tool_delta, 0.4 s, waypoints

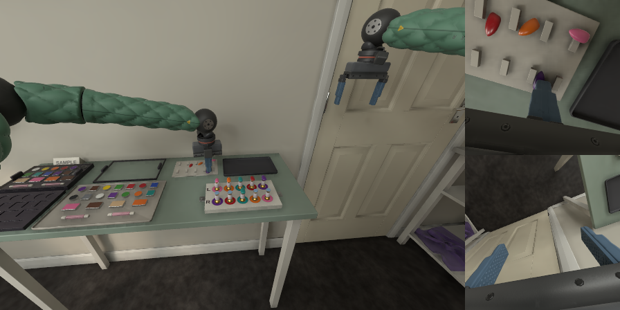R 430 137 621, 0 100 0, -100 0 7, 110. L -100 412 609, 0 100 0, 98 0 21, 0. Camera 434, 0 49 87, 100 0 0

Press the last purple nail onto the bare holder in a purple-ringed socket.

R499501500 L488499501500500501500
